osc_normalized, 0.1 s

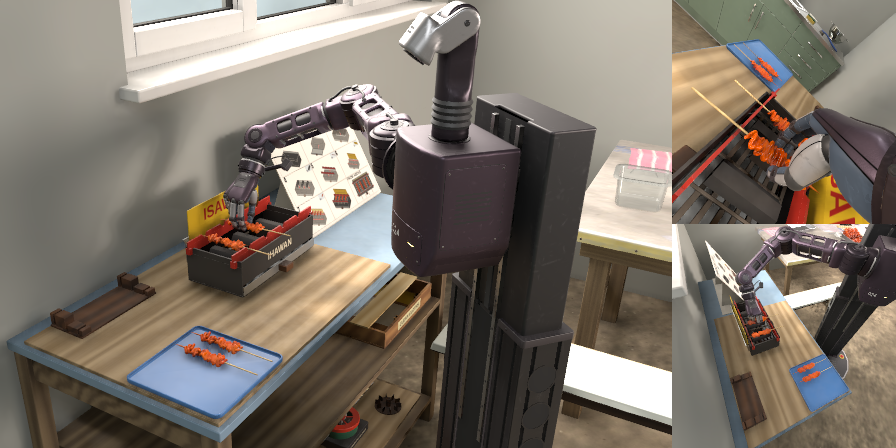R 285 -522 140, -1 -1 -100, 74 67 -1, 21, tips 13 22 104, 20 56 105, 6 56 105, -8 35 50, -18 34 45. Base. Camera 614 998 844, -31 -85 -41, -94 34 2

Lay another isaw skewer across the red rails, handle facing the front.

[0.004, -0.005, -0.033, 0.004, 0.003, 0.002, 0.85, -0.005, -0.006, 0.002, 0.000, 0.000, 0.000, 0.000, 0.000, 0.000, 0.000, 0.000, 0.000, 0.000, 0.000, 0.000, 0.000, 0.000, 0.000]
